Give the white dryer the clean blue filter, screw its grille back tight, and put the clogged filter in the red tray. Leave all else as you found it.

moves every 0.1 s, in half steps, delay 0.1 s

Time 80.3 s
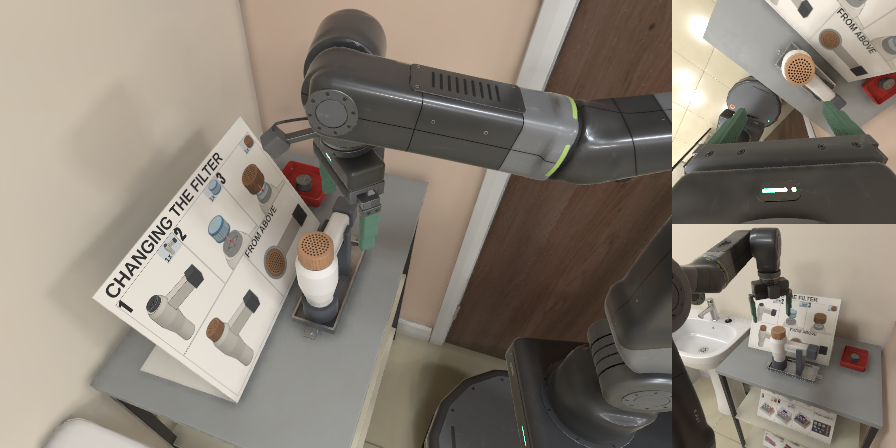C548 R502609351500600500457500590110e590551322

hold
hold
hold
hold
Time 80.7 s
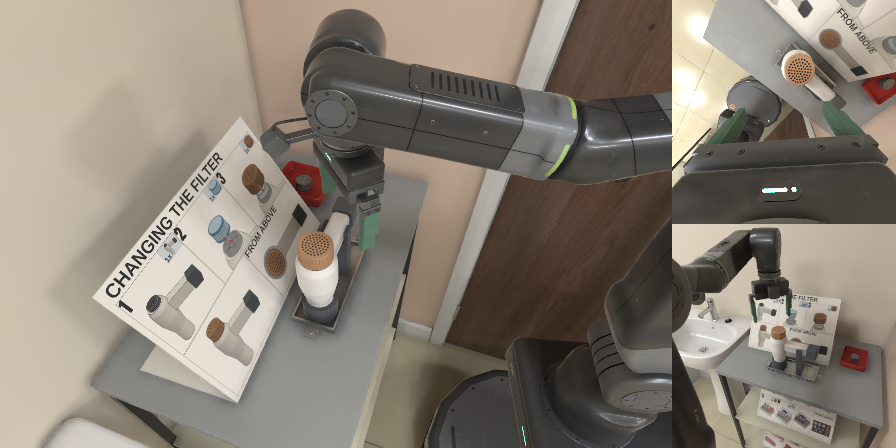C548 R502609351500600500457500590110e590551322

hold
hold
hold
hold
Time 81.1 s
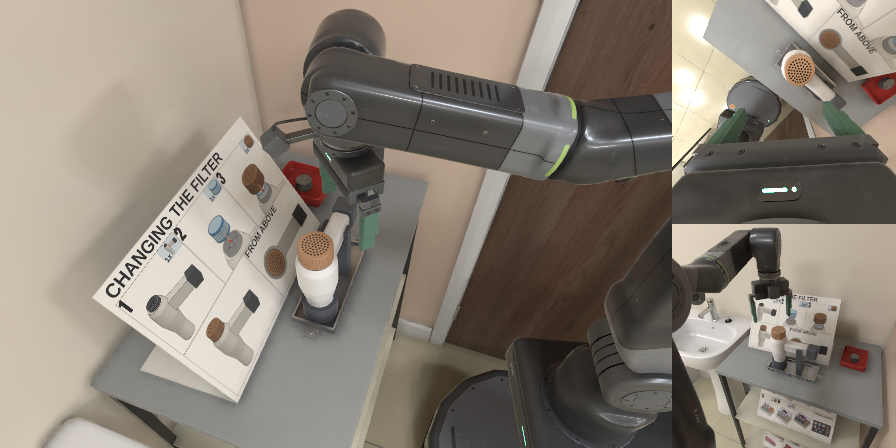C548 R502609351500600500457500590110e590551322

done
